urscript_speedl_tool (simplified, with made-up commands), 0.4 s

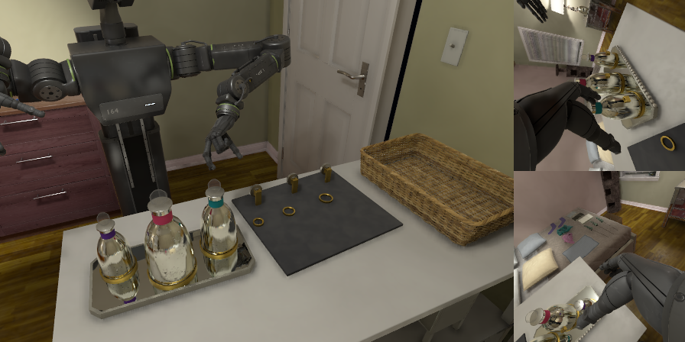R -474 296 606, 77 61 -20, -49 37 -79, 81, tips 13 -10 103, 18 89 104, 3 90 105, -11 90 102, -24 88 86. L -84 469 773, 37 80 -47, 77 2 64, 78, tips 13 6 105, 20 -85 105, 5 -85 105, -8 -33 55, -18 -33 50. Base. Camera 673, 0 55 84, 100 0 0

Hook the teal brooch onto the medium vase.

right: speedl(in_tool([0.001, 0.000, 0.001, 0.00, 0.00, 0.00]), a=5)
right: rq_move(0)
right: set_thumb([0.000, 0.000, 0.000])
right: set_index([0.000, 0.000, 0.000])
right: set_middle([0.000, 0.000, 0.000])
right: set_ring([0.000, 0.000, 0.000])
right: set_little([0.000, 0.000, 0.000])
left: speedl(in_tool([0.136, 0.165, 0.090, 0.17, -0.09, 0.27]), a=5)
left: rq_move(8)
left: set_thumb([0.000, 0.000, 0.000])
left: set_index([0.000, 0.000, 0.000])
left: set_middle([0.000, 0.000, 0.000])
left: set_ring([0.000, 0.000, 0.000])
left: set_little([0.000, 0.000, 0.000])
set_base([0.000, 0.000, 0.000])
